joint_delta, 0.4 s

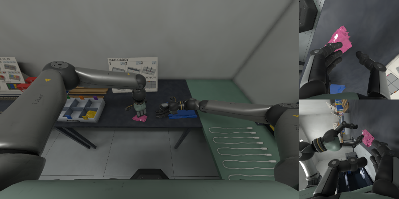R joints 72 48 -111 90 5 43 -120, 530 -46 876, 0 98 -22, 0 -22 -98, 20, tips 0 27 111, 23 66 147, 0 65 146, -23 65 147. L joints 92 15 -112 91 -71 -9 13, 555 78 812, 17 9 -98, 87 45 19, 34, tips 0 27 145, 23 -25 146, 0 -25 146, -23 -25 146. Torso joints 705. Base. Head 0 49. Camera 134 -1 1429, 66 0 -75, 0 -100 0

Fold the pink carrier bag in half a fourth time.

R500500500500500500500499t500500500i500501500m500500500r500501500 L491493484495514495516501t500500500i500500500m500499500r500500500
